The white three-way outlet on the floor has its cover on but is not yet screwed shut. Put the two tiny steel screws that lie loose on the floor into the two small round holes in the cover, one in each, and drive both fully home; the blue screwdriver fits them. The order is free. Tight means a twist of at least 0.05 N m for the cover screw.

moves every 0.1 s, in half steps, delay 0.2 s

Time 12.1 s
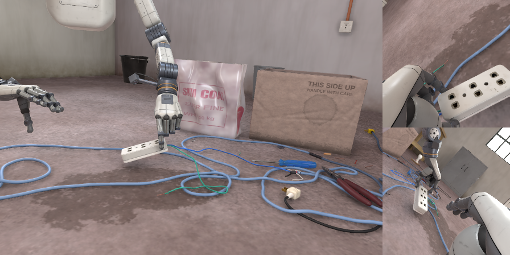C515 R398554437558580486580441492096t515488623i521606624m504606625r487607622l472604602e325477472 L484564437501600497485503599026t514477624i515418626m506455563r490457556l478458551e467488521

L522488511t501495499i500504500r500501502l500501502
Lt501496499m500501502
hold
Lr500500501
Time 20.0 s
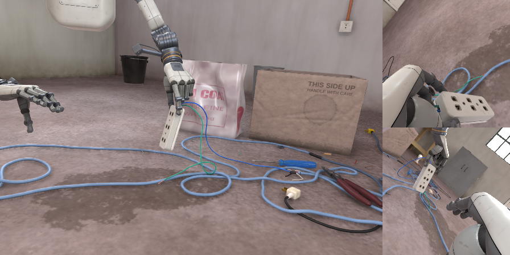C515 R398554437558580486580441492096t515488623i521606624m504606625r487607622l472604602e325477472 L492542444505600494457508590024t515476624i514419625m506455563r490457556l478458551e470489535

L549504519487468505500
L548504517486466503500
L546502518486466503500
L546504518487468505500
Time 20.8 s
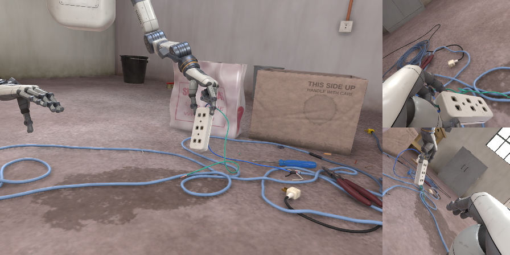C515 R399554437558580486580441492096t515488623i521606624m504606625r487607622l472604602e325477472 L513544451505597475419518556024t515476624i514419625m506455563r490457556l478458551e462493538

L546504518487466505500
L546502518487466505500
L546502518487468505500
L546504518487468505500
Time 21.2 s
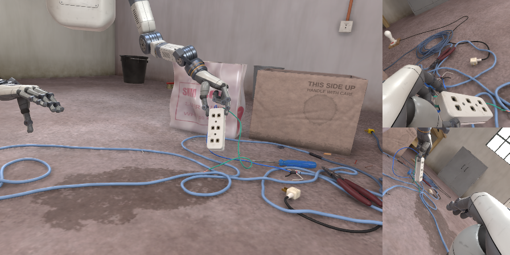C515 R399554437558580486580441492096t515488623i521606624m504606625r487607622l472604602e325477472 L523544455508594467407519532024t515476624i514419625m506455563r490457556l478458551e458494535

L548502517486468503500
L546502518487466505500t501475492
L546504518487468505500
L556512519489470504500
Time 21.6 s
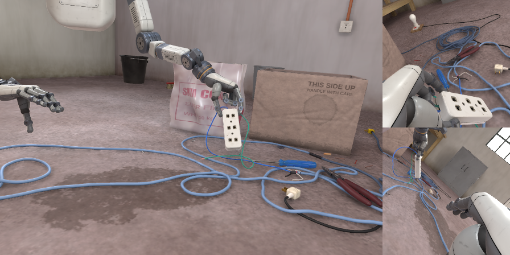C515 R399554437558580486580441492096t515488623i521606624m504606625r487607622l472604602e325477472 L533545458513591460402517506024t515476624i514419625m506455563r490457556l478458551e457494529

L566522521490474503500
L565526519494484501500
L554528516
L531516510
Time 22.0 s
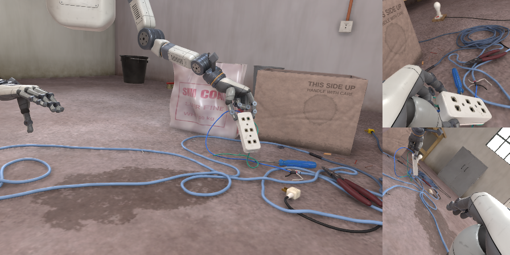C515 R399554437558580486580441492096t515488623i521606624m504606625r487607622l472604602e325477472 L546548462519588455402513485024t514476624i514419625m506455563r490457556l478458551e460491521

L509504504
hold
L500500500
hold
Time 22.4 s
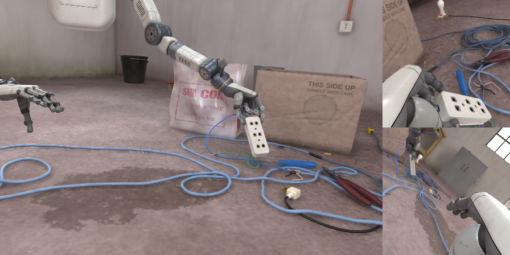C515 R398554437558580486580441492096t515488623i521606624m504606625r487607622l472604602e325477472 L552551464519587455402513484024t514476624i514419625m506455563r490457556l478458551e467487518

hold
L500512500
L500526500500498500500
L503530501
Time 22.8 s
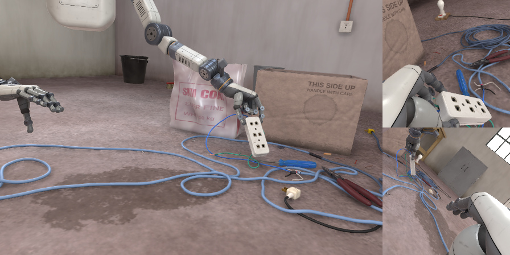C515 R399554437558580486580441492096t515488623i521606624m504606625r487607622l472604602e325477472 L552552464519587455402514484024t514476624i514419625m506455563r490457556l478458551e467487518

L500526500
L499514510503504501500
L500504521
L502500529504502500500
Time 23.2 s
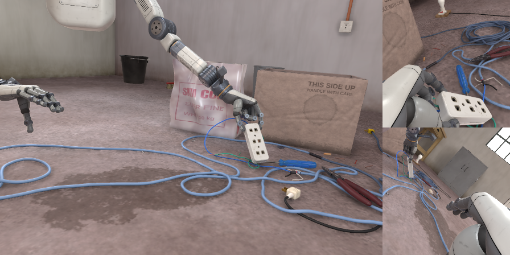C515 R399554437558580486580441492096t515488623i521606624m504606625r487607622l472604602e325477472 L551558464519587456402513484024t514476624i514419625m506455563r490457556l478458551e472482513

L500498530504500500500
L500498530503498501500
L504498532501496502500
L508500532501494502500
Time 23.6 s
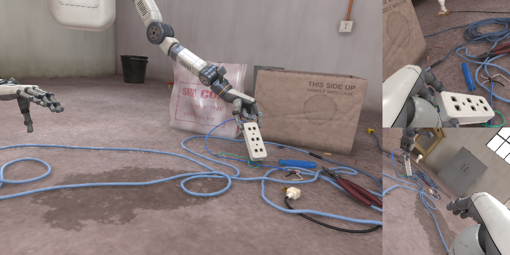C515 R399554437558580486580441492096t515488623i521606624m504606625r487607622l472604602e325477472 L552557470519589458402513485024t514476624i514419625m506455563r490457556l478458551e469486518

L512498530502494499500
L514498529502492499500
L514500529500492500500
L511500519
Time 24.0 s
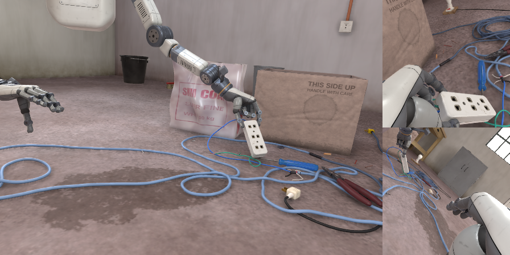C515 R399554437558580486580441492096t515488623i521606624m504606625r487607622l472604602e325477472 L554557476520589459403513481024t514476624i514419625m506455563r490457556l478458551e468488523

L504500507500498500500
hold
hold
hold
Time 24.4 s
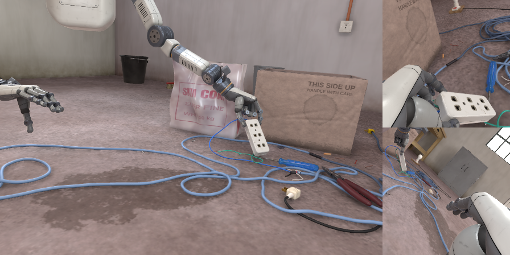C515 R399554437558580486580441492096t515488623i521606624m504606625r487607622l472604602e325477472 L556557480521589460403513478024t514476624i514419625m506455563r490457556l478458551e469488524

hold
Lt504470490i504531493
Lt505465486i505537490
L500502500
L500506500t504465486i504538490
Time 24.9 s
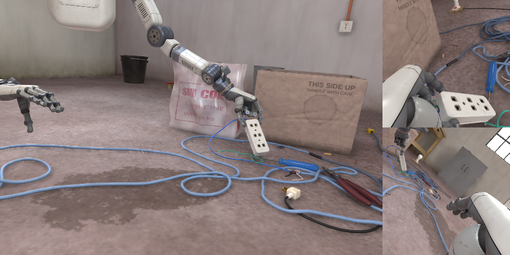C515 R399554437558580486580441492096t515488623i521606624m504606625r487607622l472604602e325477472 L556557480521589460403513478024t514476624i514419625m506455563r490457556l478458551e469488524

L495504503
L489500506
L487502505
L489502506
